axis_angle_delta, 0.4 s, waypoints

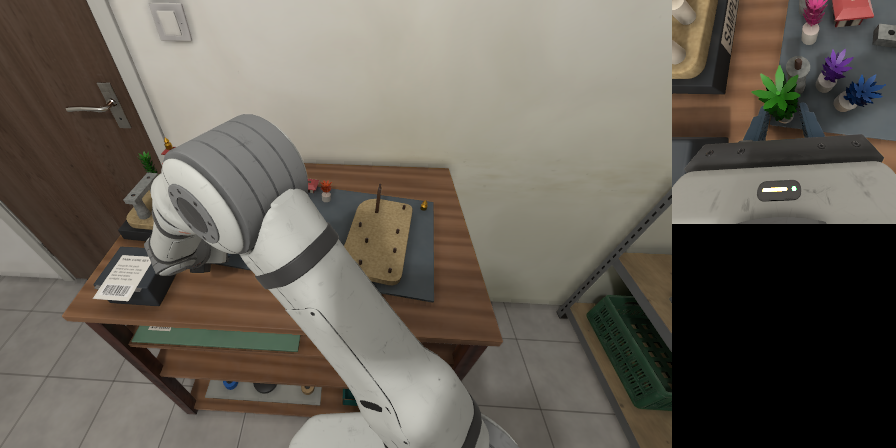R 535 417 35, 64 -3 -76, -5 -100 0, 42. Camera 5 147 651, 71 -3 -71, -5 -100 0

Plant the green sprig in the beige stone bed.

position: 0.1 0.0 -0.5; rotation: 0.19 -0.48 0.86 0.1
